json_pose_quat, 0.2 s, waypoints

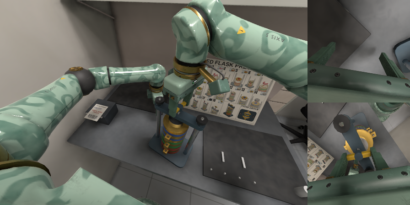R 382 50 277, 0 -2 -100, -91 42 -1, 56. L 543 193 63, 0 2 -100, -83 -55 -1, 110. Base. Camera 134 31 538, 64 27 -72, 39 -92 0
{"right": {"position": [0.382, 0.050, 0.277], "rotation": [0.002, 0.540, -0.842, 0.008], "gripper": 0.056}, "left": {"position": [0.543, 0.193, 0.063], "rotation": [0.009, -0.881, 0.473, 0.003], "gripper": 0.110}, "base": [0.000, 0.000, 0.000]}

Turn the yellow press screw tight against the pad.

{"right": {"position": [0.380, 0.050, 0.278], "rotation": [-0.002, 0.540, -0.842, 0.008], "gripper": 0.067}, "left": {"position": [0.542, 0.193, 0.063]}}
